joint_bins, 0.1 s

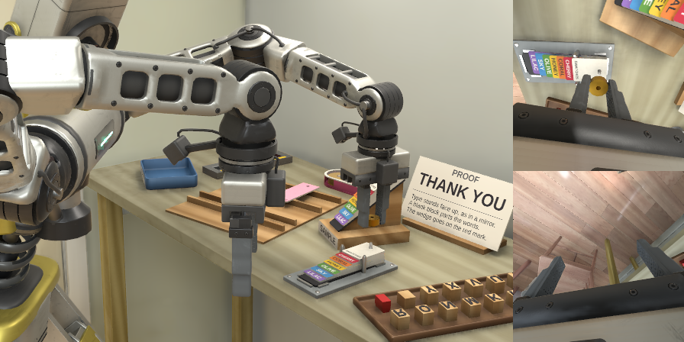R joints -10 129 21 115 -52 80 -147, 351 -305 205, 0 0 -100, 0 100 0, 110. L joints 109 22 -116 71 -67 79 163, 541 139 91, 0 0 -100, 87 50 0, 25. Torso joints 310. Base. Camera 411 -1167 608, -5 95 -32, 100 6 1

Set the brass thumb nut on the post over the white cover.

128 128 128 128 128 128 128 255 123 128 127 128 126 123 128 47 128 128 128 128
